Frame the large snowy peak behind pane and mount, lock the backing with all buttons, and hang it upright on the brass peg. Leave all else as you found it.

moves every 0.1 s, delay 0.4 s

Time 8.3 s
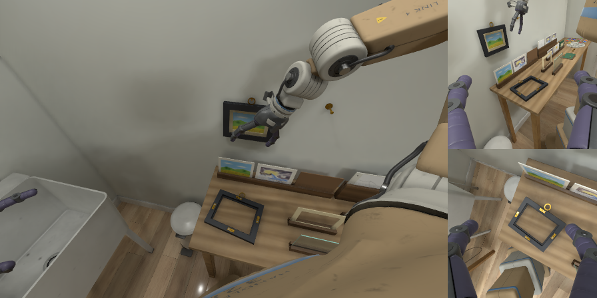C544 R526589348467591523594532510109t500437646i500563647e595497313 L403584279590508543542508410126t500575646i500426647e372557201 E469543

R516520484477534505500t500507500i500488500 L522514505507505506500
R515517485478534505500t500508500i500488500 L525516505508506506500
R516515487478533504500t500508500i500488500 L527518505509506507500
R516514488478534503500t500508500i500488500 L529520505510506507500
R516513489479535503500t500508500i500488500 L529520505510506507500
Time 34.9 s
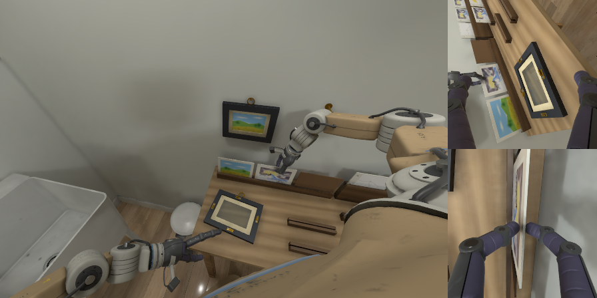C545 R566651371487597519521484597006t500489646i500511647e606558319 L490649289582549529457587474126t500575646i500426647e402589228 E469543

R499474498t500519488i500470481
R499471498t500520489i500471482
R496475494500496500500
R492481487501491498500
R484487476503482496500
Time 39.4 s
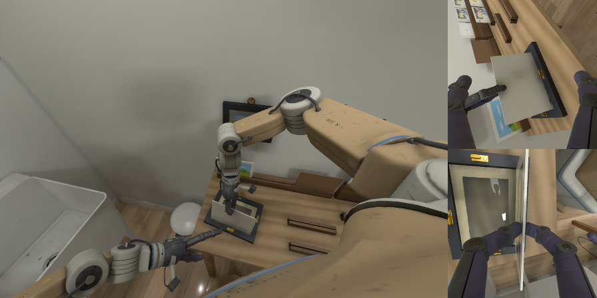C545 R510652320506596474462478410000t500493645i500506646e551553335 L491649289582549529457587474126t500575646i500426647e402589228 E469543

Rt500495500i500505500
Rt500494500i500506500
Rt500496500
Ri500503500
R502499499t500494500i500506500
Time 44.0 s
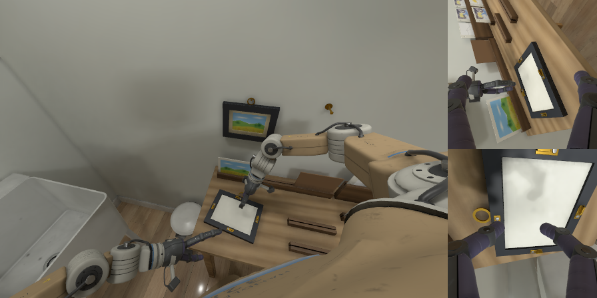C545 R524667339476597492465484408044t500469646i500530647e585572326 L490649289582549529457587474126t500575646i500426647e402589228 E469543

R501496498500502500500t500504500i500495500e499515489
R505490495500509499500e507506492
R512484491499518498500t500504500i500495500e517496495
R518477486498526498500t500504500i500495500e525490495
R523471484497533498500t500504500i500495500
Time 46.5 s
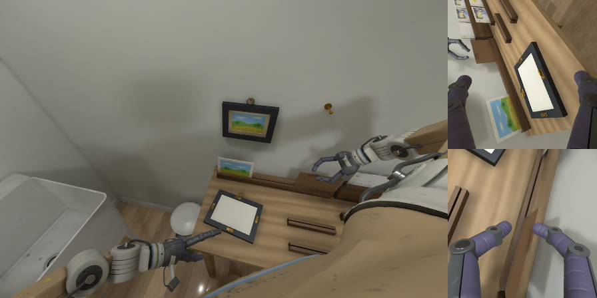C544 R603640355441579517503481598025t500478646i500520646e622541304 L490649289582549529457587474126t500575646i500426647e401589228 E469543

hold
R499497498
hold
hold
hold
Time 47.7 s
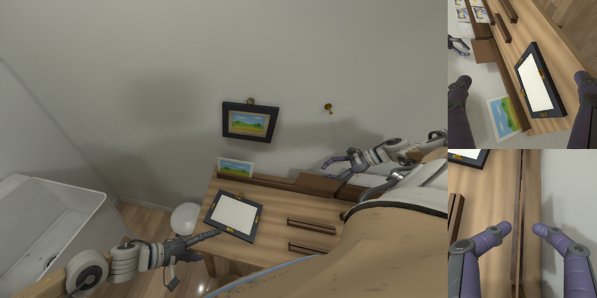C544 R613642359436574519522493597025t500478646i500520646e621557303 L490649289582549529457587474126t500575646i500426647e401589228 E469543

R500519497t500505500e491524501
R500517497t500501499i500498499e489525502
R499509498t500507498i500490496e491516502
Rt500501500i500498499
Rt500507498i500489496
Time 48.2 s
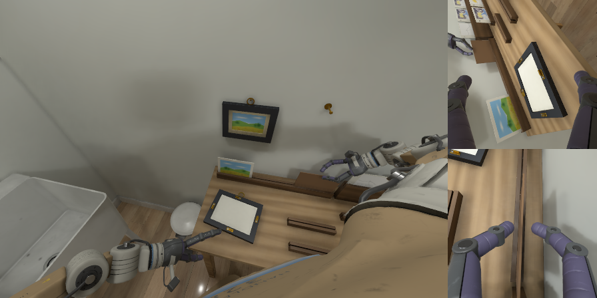C544 R613647358436574520522493597019t500482646i500518647e619561303 L490649289582549529457587474126t500575646i500426647e401589229 E469543

Rt500502501i500499502
Rt500503501
Rt500502502i500500503
Rt500504501i500497501
Rt500505500i500495500
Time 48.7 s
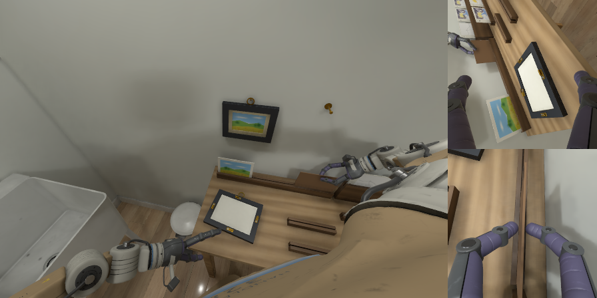C544 R613651358436574519522493597005t500488645i500510644e616567304 L490649289582549529457587474126t500575646i500426647e401589228 E469543

Rt500505500i500494500
Rt500508496i500488494
Rt500515491i500477486
R499496497t500520487i500469479
R499489497i500471481
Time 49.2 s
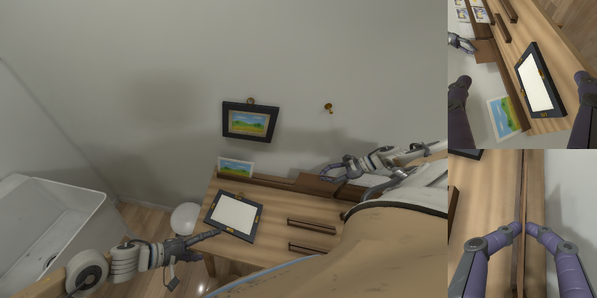C544 R614651358436574520522493597000t500492647i500509647e616567304 L490649289582549529457587474126t500575646i500426647e401589228 E469543

R499481497t500520489i500471482
R499474498
R499471497
R494474493501501500500
R486480488
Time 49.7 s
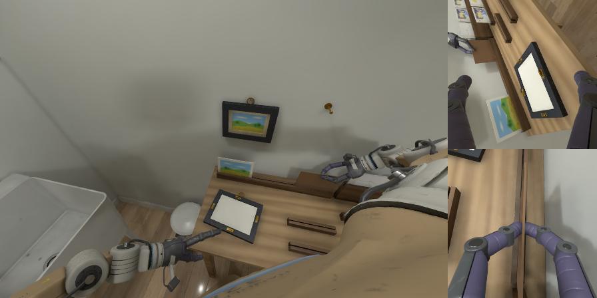C545 R613648358436574520522493597000t500494645i500507646e618565303 L490649289582549529457587474126t500575646i500426647e401589228 E469543

R473487480502502500500
R462493473503504499500
R454497473503505499500
R449500478503504499500
R447502484502503499500
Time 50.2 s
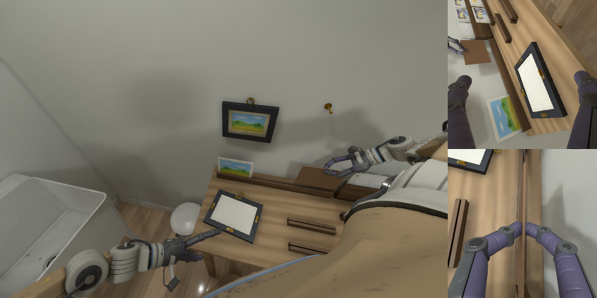C544 R609637355437575521523492597000t500494645i500507646e622548303 L490649289582549529457587474126t500575646i500426647e401589228 E469543

R446502489502503499500
R446501491502503499500
R444501492502503499500
R444501492502502499500
R445501492502502499500
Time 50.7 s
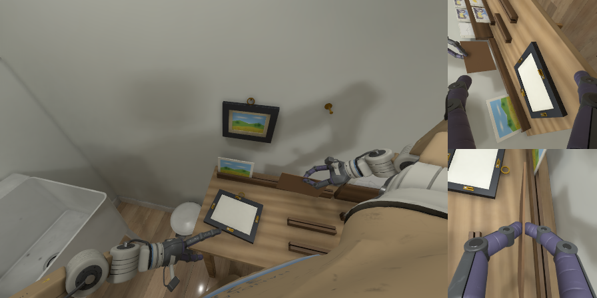C544 R583637345441575531531486594000t500494645i500507646e618530309 L490649289582549529457587474126t500575646i500426647e401589229 E469543

R446502492502503499500
R445502493502503498500
R447501493502503498500
R447501493502503499500
R450503494502503499500
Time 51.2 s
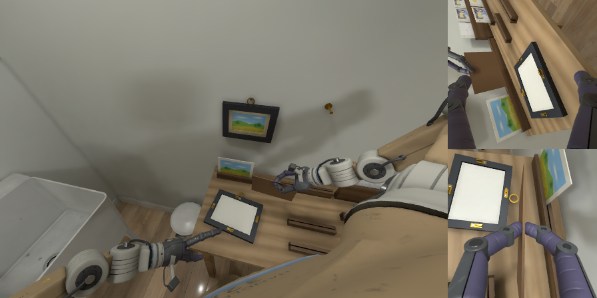C544 R552639341445575537536481591000t500494645i500507646e619536308 L490649289582549529457587474126t500575646i500426647e402589229 E469543

R457507494501502499500
R473512495
R490516496
R499510497
R501503498501500500500
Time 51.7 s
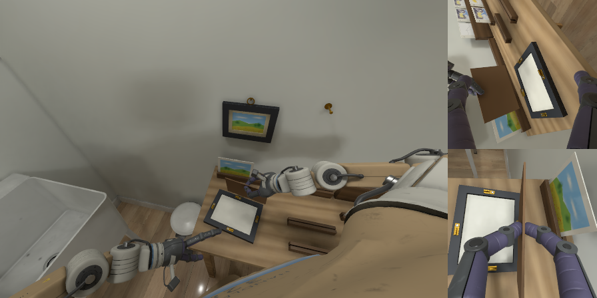C544 R524641339449575543541477588000t500494645i500507646e617571301 L490649289582549529457587474126t500575646i500426647e402589229 E469543

hold
hold
hold
hold
hold
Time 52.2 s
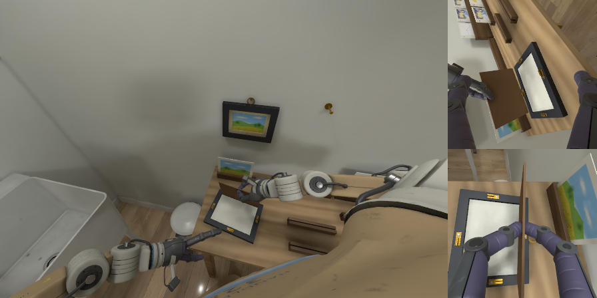C544 R519647338450575543541476588000t500494645i500507646e611582298 L490649289582549529457587474126t500575646i500426647e402589229 E469543

R500498499
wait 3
R501505500500499500500
R501511501499498500500
R500510500
R500505500
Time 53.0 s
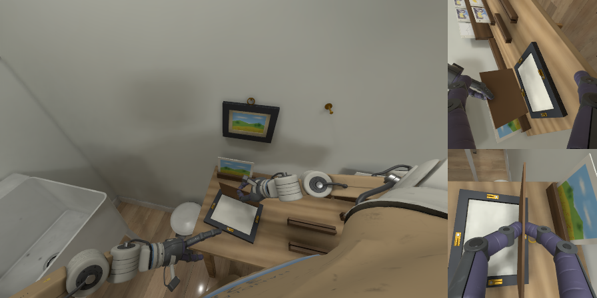C544 R520647339450575543541476588000t500494645i500507646e612582298 L490649289582549529457587474126t500575646i500426647e402589229 E469543

R500502500
R498499501
R497498502
R497499502
R499500501501500501500
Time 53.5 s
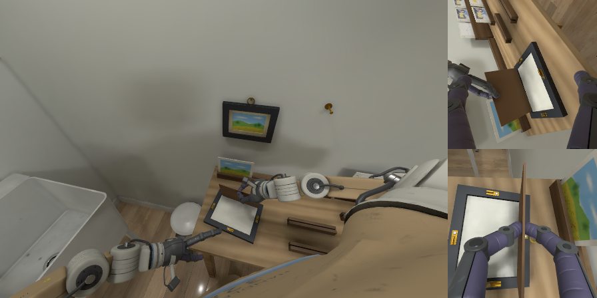C544 R520651339449575542539477589000t500494645i500507646e611584297 L490649289582549529457587474126t500575646i500426647e402589229 E469543

R502501499502499502500
R503502498502499503500
R503502497501500503500t500515492i500477487
Rt500505498i500492497
R500499499t500499500i500501500
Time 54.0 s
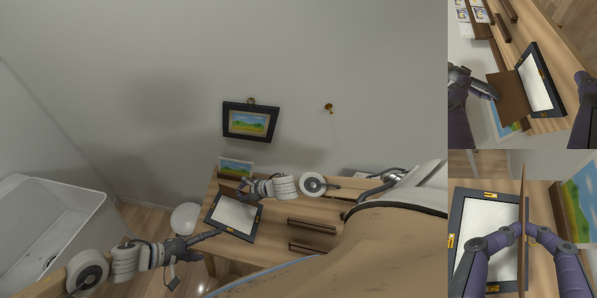C544 R519652341449575542539477589000t500494645i500507646e610585297 L490649289582549529457587474126t500575646i500426647e402589229 E469543

Rt500497500i500503500
Rt500495500i500504500
Rt500494500i500505500
Rt500495500
hold
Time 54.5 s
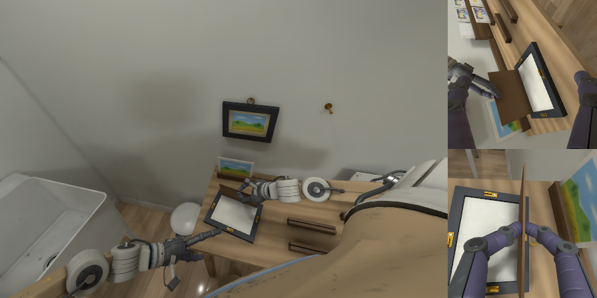C544 R520653341446572543540477589000t500493646i500508646e611584296 L490649289582549529457587474126t500575646i500426647e402589229 E469543

R499499497t500494500i500506500
R492500493t500483500i500517500
R485502488
R483507484t500489500
R484512481501500500500
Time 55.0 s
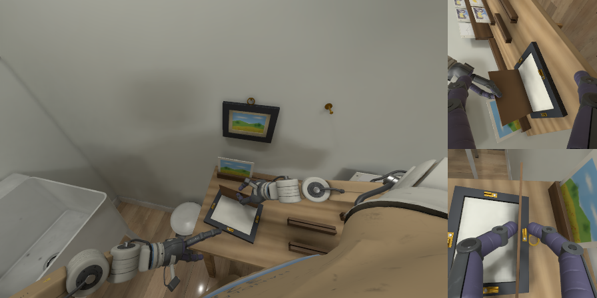C544 R520653340446572543540477589011t500486646i500514647e611584295 L490649289582549529457587474126t500575646i500426647e402589229 E469543

R488515479
R491518479
R493520482
R494521484
R496521488
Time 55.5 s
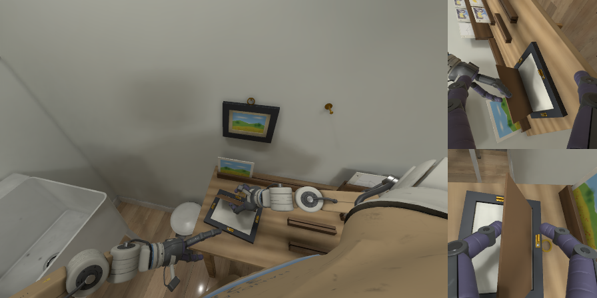C544 R513657334446572543540477589044t500469646i500530647e607592291 L490649289582549529457587474126t500575646i500426647e402589229 E469543

R497518493
R498516495
R499514496
R497508493
R495503489
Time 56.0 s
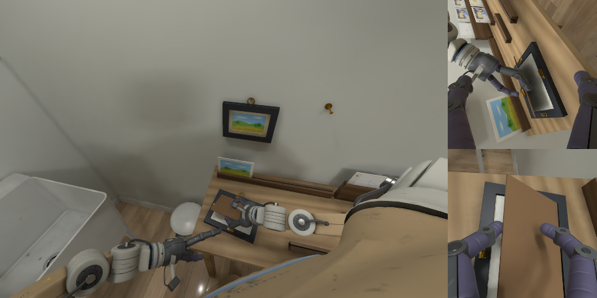C544 R510668326446572543540476589045t500469646i500531647e601599283 L490649289582549529457587474126t500575646i500426647e402589229 E469543

R496501488
R497502491
R500502498
R503500506
R504499509
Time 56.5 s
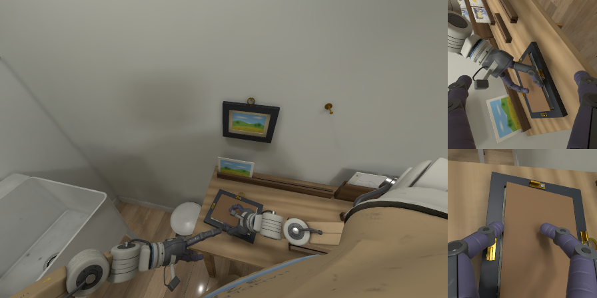C544 R508675323446572543540476589045t500469646i500531647e598603279 L490649289582549529457587474126t500575646i500426647e402589229 E469543

R504498508
R502492504
R500485499e505495507
R498478495
R497475493
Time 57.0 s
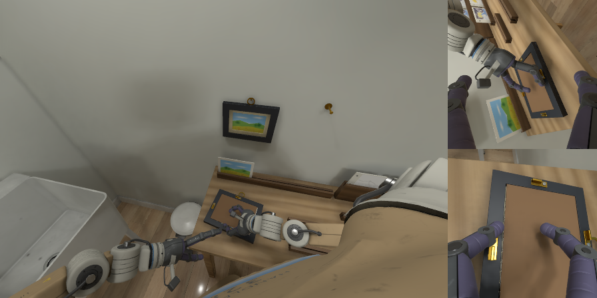C544 R508676323446572543540476589045t500469646i500531647e598603279 L490649290582549529457587474126t500575646i500426647e402589229 E469543

R498484494
hold
hold
hold
hold
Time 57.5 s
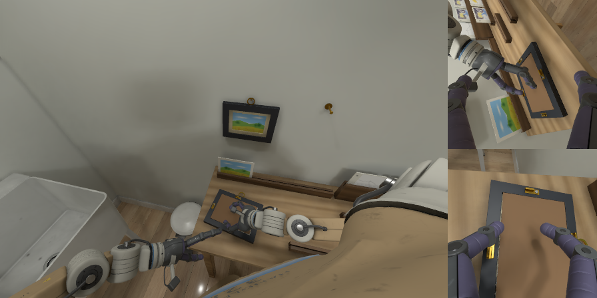C544 R509668323446572543540476589045t500469646i500531647e601600281 L490649289582549529457587474126t500575646i500426647e402589229 E469543

R496499502501494495500t500505500i500495500
R492500505501487489500
R488502508501481483500i500495500
R486503510502475479500t500504500i500495500
R485503511502472477500t500504500i500495500
R485503512501471477500t500504500i500495500
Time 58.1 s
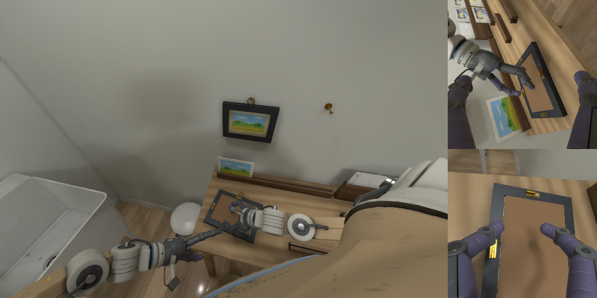C544 R507667323446573542535475590044t500469646i500530647e600600283 L490649290582549529457587474126t500575646i500426647e402589229 E469543

R484502512501469477500t500504500i500495500
R484502511500468478500t500504500i500495500
R485502510498468480500t500504500i500495500
R484502510497467482500t500504500i500495500
R484502509496467483500t500504500i500495500
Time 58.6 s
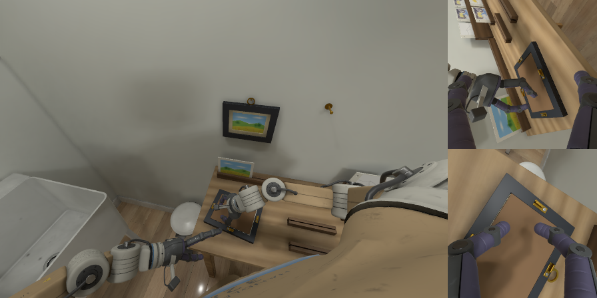C544 R500670328462589524481468593029t500477646i500522647e584600301 L490649289582549529457587474126t500575646i500426647e402589229 E469543

R486502508496469484500t500504500i500495500
R490501506497476488500t500504500i500495500
R494499505498484492500t500504500i500495500
R498499502499492496500t500504500i500495500
Rt500504500i500495500
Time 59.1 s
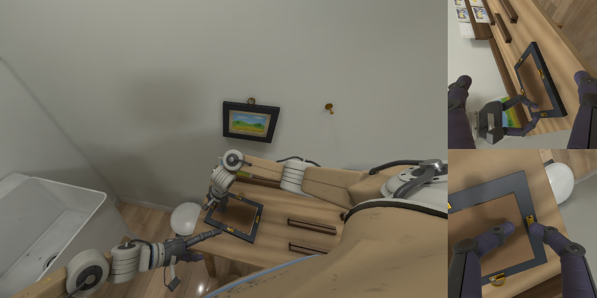C544 R493672334487599505422487561016t500483646i500515647e553592315 L491649289582549529457587474126t500575646i500426647e402589228 E469543

Rt500504500i500495500
Rt500504500i500496500
Rt500504500i500497500
Rt500501500i500498499
Rt500509496i500485493
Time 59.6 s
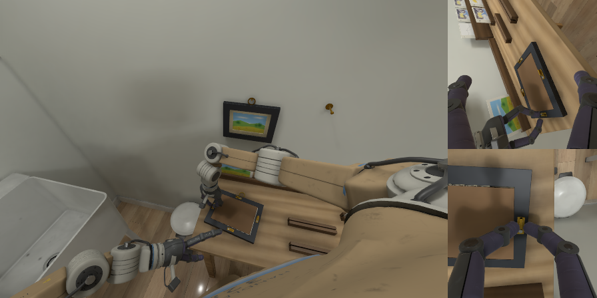C544 R490673336500600500408500538003t500489646i500508647e537584317 L491649289582549529457587475126t500575646i500426647e403589228 E469543

R502498498t500504498i500492497
Ri500494498
Rt500503499
hold
Rt500503499
R500502498i500495497
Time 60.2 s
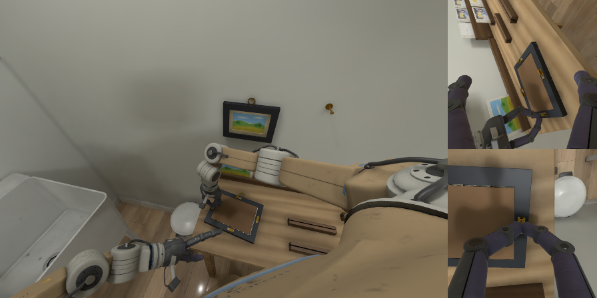C544 R490673336500600500408500539000t500492646i500504647e537585317 L491649289582549529457587474126t500575646i500426647e402589228 E469543

R499507497t500503498
R500511497
R500513498i500495498
R503510498501493500500t500502499
R508509496500481499500t500505498i500494498
R513508496500468499500
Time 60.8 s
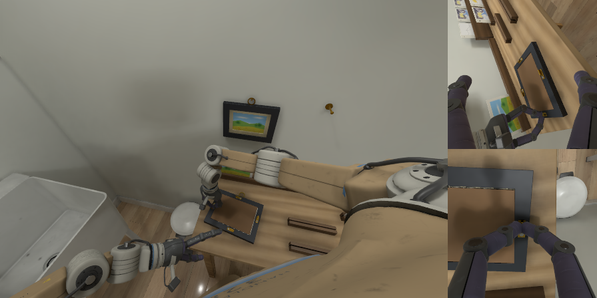C544 R490676336500600500408500539000t500492646i500505646e537585316 L491649289582549529457587474126t500575646i500426647e402589228 E469543

R517508497500457499500
R519508500500453499500t500505499
R520508503500450498500
R518508506500451498500
R514508508500453499500
